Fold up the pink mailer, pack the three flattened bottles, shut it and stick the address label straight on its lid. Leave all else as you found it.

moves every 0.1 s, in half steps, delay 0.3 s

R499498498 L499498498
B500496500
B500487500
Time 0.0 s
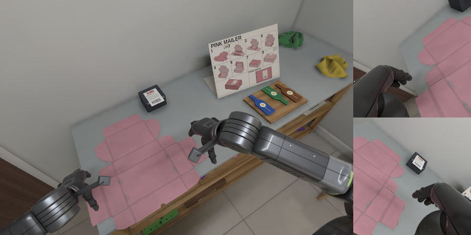C552 R504636324500600500450500587096t515488623i521606624m504606625r487607622l472604602e584607267 L412655298500600500550500413096t515512623i521394624m504394625r487393622l472396602e361622230

B501474500
B501462500
B501452500
R507500501 B501445500
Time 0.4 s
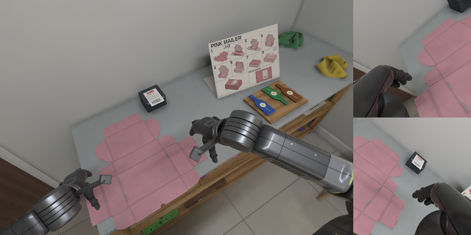C552 R507636326500600500450500587096t515488623i521606624m504606625r487607622l472604602e588607269 L415655300500600500550500413096t515512623i521394624m504394625r487393622l472396602e365622233

B502444500
B502446500
B502450500
B501459500
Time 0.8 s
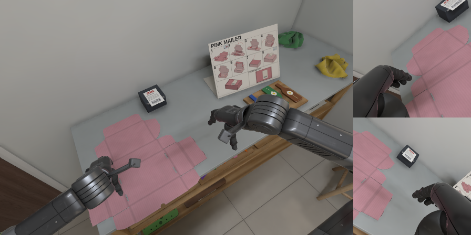C552 R525636336500600500450500587096t515488623i521606624m504606625r487607622l472604602e602607277 L432655310500600500550500413096t515512623i521394624m504394625r487393622l472396602e379622241

B500470500
B500483500
hold
hold
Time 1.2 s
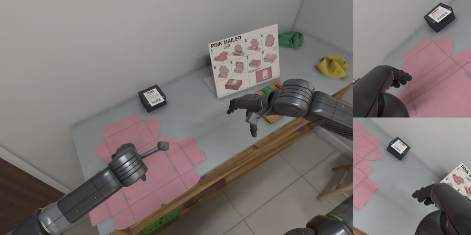C552 R541637346500600499450500587096t515488623i521606624m504606625r487607622l472604602e619606288 L449655321500600500550500413096t515512623i521394624m504394625r487393622l472396602e396622252

hold
hold
hold
hold
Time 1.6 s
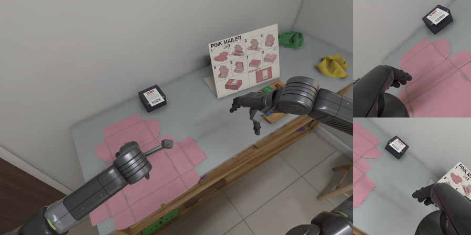C552 R542636347500600500450500587096t515488623i521606624m504606625r487607622l472604602e622606290 L450655321500600500550500413096t515512623i521394624m504394625r487393622l472396602e399622253

hold
hold
R498498496 L498500496
R498512501e499516503 L500512500e506552513
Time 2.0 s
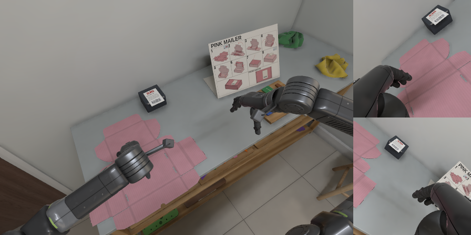C552 R543636348500600500450500587096t515488623i521606624m504606625r487607622l472604602e623607290 L451655322500600500550500413096t515512623i521394624m504394625r487393622l472396602e400622254

R498530501e498540510 L500532500e511606526
R496546502497500499500e496566515 L500550500497500499500e517644534
R497544499e497580517 L497546499e523638536
R500532496500500500500e498572514 L499534498500500500500e528620533
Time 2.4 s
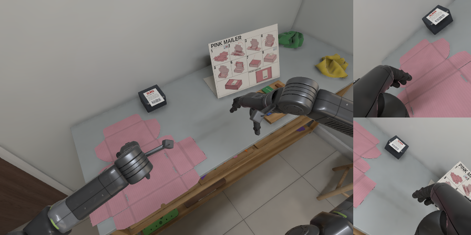C552 R543638348500600500450500587096t515488623i521606624m504606625r487607622l472604602e623607290 L451657322500600500550500413096t515512623i521394624m504394625r487393622l472396602e400624254

R501510493503500501500e501548506 L502510495503500501500e521570522
L501494493e511522510
R501494493
hold
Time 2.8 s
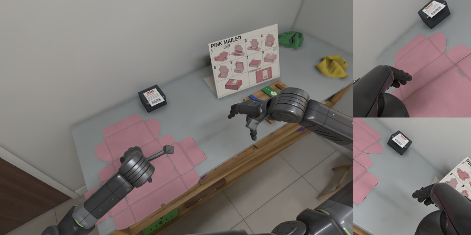C552 R542646348500600499450501587096t515488623i521606624m504606625r487607622l472604602e622621293 L450666322501600499550499413096t515512623i521394624m504394625r487393622l472396602e404651261

hold
hold
hold
L501498497i499500500m500513500r500505501
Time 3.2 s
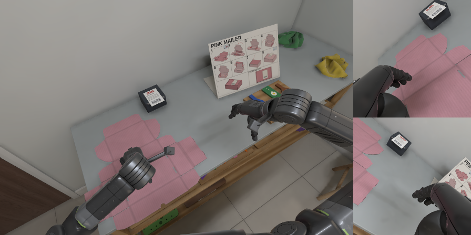C552 R543646347500600500450500587096t515488623i521606624m504606625r487607622l472604602e622623293 L451665321500600500550500413096t515512623i521394624m504394625r487393622l472396602e405654262

Li497500500m500539491r500528499l501515506
Li495500500m501557468r501560477l505546502
Li495500500m502547454r502559452l507563478
Lm502523460r504534447l506548454
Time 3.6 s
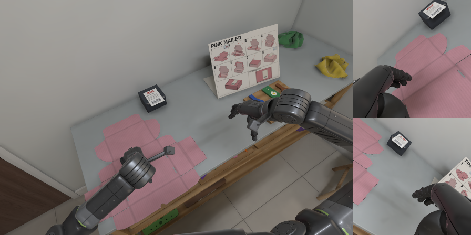C552 R543646347500600500450500587096t515488623i521606624m504606625r487607622l472604602e622623293 L451665322500600500550500413095t515512623i520394624m504410624r487402623l472399604e405654262

Lr503508467l504520458
Lm500501492r500500488l501501479
Ll500499493
Lm500500499l500499497
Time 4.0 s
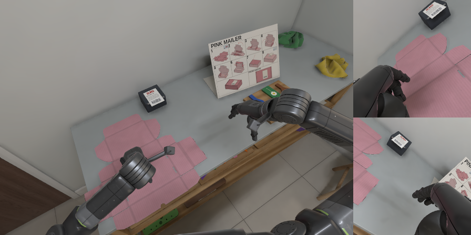C552 R543646347500600500450500587096t515488623i521606624m504606625r487607622l472604602e622623293 L451665322500600500550500413072t515512623i515395624m506456578r490460572l478463573e405654262

Rm500498500
Ri498500500m500481499r500489501l500498501
Ri496500500m500456485r500458494l502476507
Ri495500500m502444462r502436467l506446496
Rm502458456r503448447l507439468
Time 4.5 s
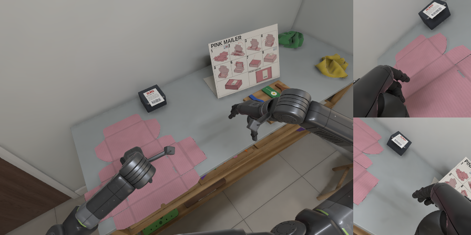C552 R543646347500600500450500587096t515488623i521606624m504606625r487607622l472604602e622623293 L451665322500600500550500413072t515512623i515395624m506456574r490460567l478461560e405654262

Ri498500500m502482468r502476456l504462454
Rl502488463
Rm500499494l500500483
Rm500500496r500501495l501500495
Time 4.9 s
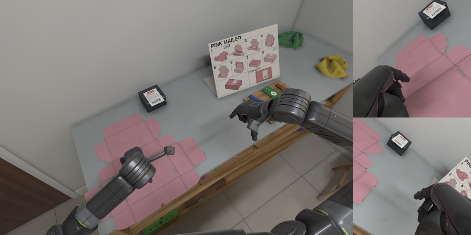C552 R543646347500600500450500587073t515488623i516605624m505548592r489543591l477551598e622623293 L451665322500600500550500413072t515512623i515395624m506456574r490460567l478461560e405654262

Rr500501496
Rl500500499
Rl500500499
hold
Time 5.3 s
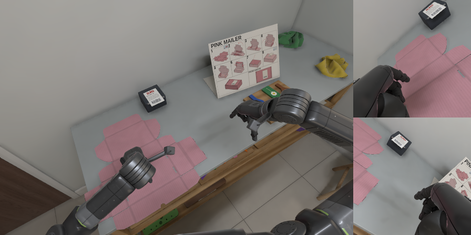C552 R543646347500600500450500587072t515488623i516605624m506544576r490540569l478539561e622623293 L451665322500600500550500413072t515512623i515395624m506456574r490460567l478461560e405654262

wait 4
R500500500498498501500
R499504503497496503500e500514504
R498510505495492504500e501520506
R495516509492488508500e497530512
R491522510491484509500e498536514
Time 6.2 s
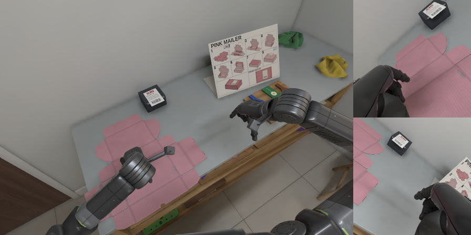C552 R543646348499600499449501586072t515488623i516605624m506544575r490540566l479539560e622624294 L451665322500600500550500413072t515512623i515395624m506456574r490460567l478461560e405654262

R486526513490482511500e494544520
R479528516490478513500e487544525
R469532518491472515500e482552534
R458536519491468515500e474550540
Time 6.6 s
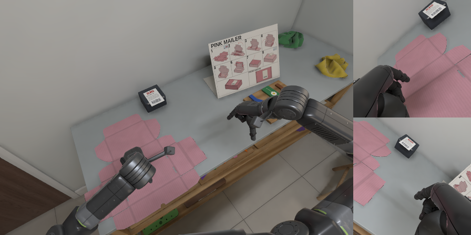C552 R541651350494599492441502581072t515488623i516605624m506544575r490540566l479539560e621631296 L451665322500600500550500413072t515512623i515395624m506456574r490460567l478461560e405654262

R448534517493464514500e469544542
R437532515495462513500e460540548
R427532513498458514500e455532551
R418528512501458513500e447524554
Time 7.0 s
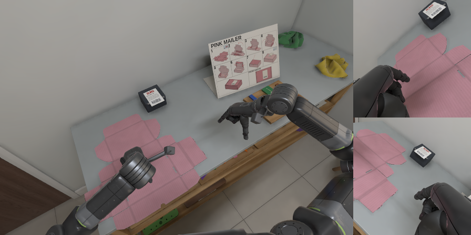C552 R535657353487598485428501569072t515488623i516605624m506544575r490540566l479539560e618639301 L451665322500600500550500413072t515512623i515395624m506456574r490460567l478461560e405654262

R413524510505456511500e443516554
R411520507508456508500e438504556
R410516505511456506500e436492553
R414510503512460503500e434482549
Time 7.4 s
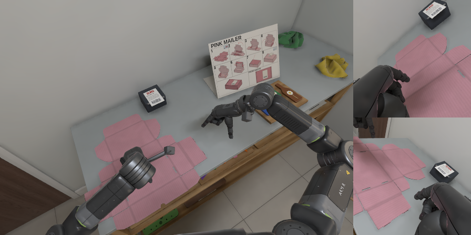C552 R518664356484596479409494542072t515488623i516605624m506544575r490540566l479539560e606646314 L451665322500600500550500413072t515512623i515395624m506456574r490460567l478461560e405654262

R418506504514462502500e434476545
R427504504517464499500e436470539
R434502505519468498500e442466532
R443498506518472496500e448462525
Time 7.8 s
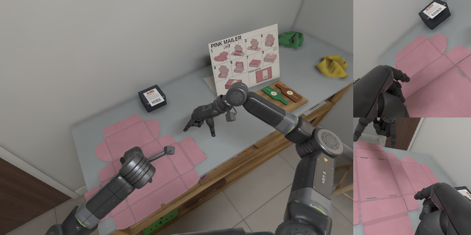C552 R503667358487597481402490517072t515488623i516605624m506544575r490540566l479539560e597644322 L451665322500600500550500413072t515512623i515395624m506456574r490460567l478461560e405654262

R454496505516476497500e454462520
R463494506516480497500e463466514
R472494506514486496500e468470512
R478494505512490497500e474480510
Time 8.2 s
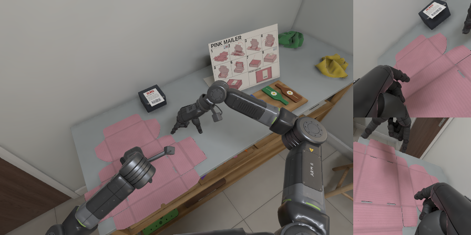C552 R491668360492599490401491495072t515488623i516605624m506544575r490540566l479539560e585638329 L451665322500600500550500413072t515512623i515395624m506456574r490460567l478461560e405654262

R486494502507492497500e481488506
R494494501e490492502
Re497492499
hold
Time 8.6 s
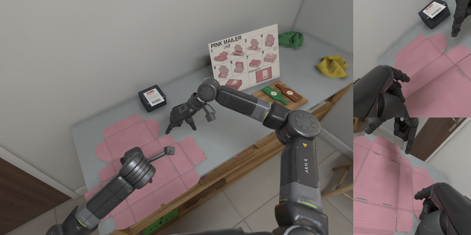C552 R486667362495600498401494484072t515488623i516605624m506544575r490540566l479539560e579632332 L451665322500600500550500413072t515512623i515395624m506456574r490460567l478461560e405654262

hold
hold
hold
hold
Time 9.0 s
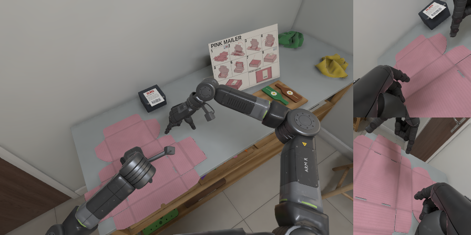C552 R485667362495600499402495483072t515488623i516605624m506544575r490540566l479539560e578630332 L451665322500600500550500413072t515512623i515395624m506456574r490460567l478461560e405654262

R498496496
R498494495
hold
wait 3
R496504500t500502500i500499500 L482504499500510500500t500498501i500506502e477494484
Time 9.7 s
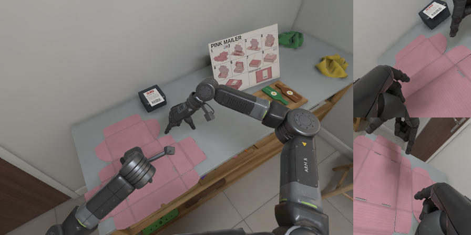C552 R485667361495600499402495483072t515488623i516605624m506544575r490540566l479539560e577630332 L451665322500600500550500413072t515512623i515395624m506456574r490460567l478461560e405654262

R490512502501498502500t500507502i500493502 L465510500500520500500t500493502i500513502e453488464
R484522507500496500500t500512501i500489501 L444518501502530499500t500488501i500516498e435488442
R478526510502494499500t500514500i500485498 L435522501502536499500t500487501i500512496e435502433
R478530510t500511497i499488495 L426524502502540499500t500490500i500509489
R478532510500496500500t500509492i500489487 L426524502502542499500i501511485
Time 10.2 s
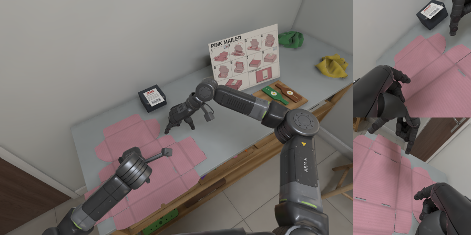C552 R484668362495600499402494482066t515492624i516601625m506544575r490540566l479539560e576631332 L447667322500600500542500409063t515508624i515404626m506456574r490460567l478461560e398652256

R481530511501496502500t500511484i500489484 L427524504504542498500t500499497i500506490
R479532512501494502500t501510485i500496492 L429524503504542498500t500495493i500503493
R481530511500494500500t500505491i501497494 L429524503504540498500t500490485i500501497
R480532509500494500500t499501499i500499499m500500499 L429524503502542499500t501489484
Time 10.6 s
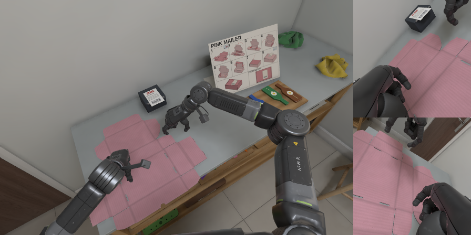C552 R480675365495600498402495479041t515508620i515583616m506544575r490540566l479539560e571634334 L433672323500600500516500401042t515496625i516421612m506456574r490460567l478461560e387655242

R483532510t499506500i501492496m500500497r500500498l500500498 L427524504503542501500t501490495i501505498m500500499r500500499l501500499
R484534509502496499500t500502499i500499500m500500499r500500499l501500500 L429524503503542501500t499503502i500501500m500501500
R488534508502494499500i500501500m500500501 L429524503503540501500t500500498m500500501
R490536507500494500500t501498499r500500501l500500501 L431528502502542499500t500495496i501505499m500500499r500500499l500500499
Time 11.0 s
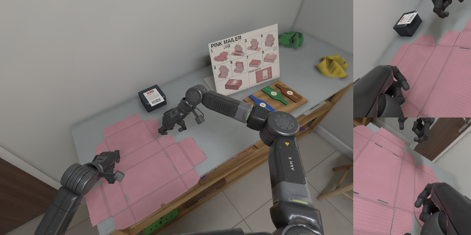C552 R476680367495600498403495476031t516515608i516578608m506544575r490540566l479539560e566637335 L421676324501600502492502400032t516486612i516422608m506456574r490460567l478461560e384658235

R492536508501494502500 L439532505502542499500t500500496i500498500m500499500r500500501l500500501
R492536508 L448538506502542499500t499500500i500501500r500500501l500500501
R494536507500496500500e478514501 L462546508503542501500t500502498i499496501m500500501
R495536504500494500500 L471554509503540501500
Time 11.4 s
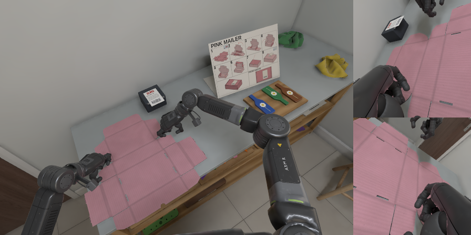C552 R474688369495600499404495472028t516517607i516577608m506544574r490540566l479539559e562641336 L407682325502600502464503407028t516483609i516425607m506457574r490460566l479461559e382659230

R498534505 L483560510503540501500
R497532503502496499500 L489560509502536499500
R497526503500496500500 L497548508502530499500
R498518501 L498534505503522501500
